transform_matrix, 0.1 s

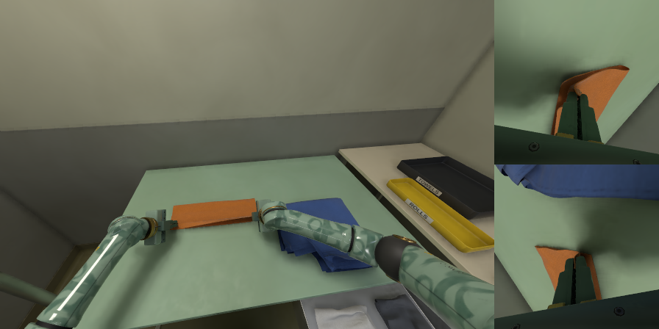R 542 -116 830, 58 11 -80, -81 2 -59, 2. L 551 229 828, 56 -31 -77, 81 0 59, 2. Base. Head -8 38. Camera 138 -12 1427, 78 -11 -62, -14 -99 0
right matrix: 0.052 -0.810 0.584 0.542 -0.994 0.016 0.110 -0.116 -0.098 -0.586 -0.805 0.830; gripper: 0.002
left matrix: 0.183 0.810 0.557 0.551 0.950 0.001 -0.313 0.229 -0.254 0.587 -0.769 0.828; gripper: 0.002
base: 0.000 0.000 0.000
head: -0.140 0.664

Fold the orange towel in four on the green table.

right matrix: 0.044 -0.805 0.591 0.542 -0.994 0.022 0.104 -0.116 -0.096 -0.592 -0.800 0.830; gripper: 0.012
left matrix: 0.183 0.809 0.558 0.552 0.950 0.000 -0.312 0.229 -0.253 0.587 -0.769 0.829; gripper: 0.009
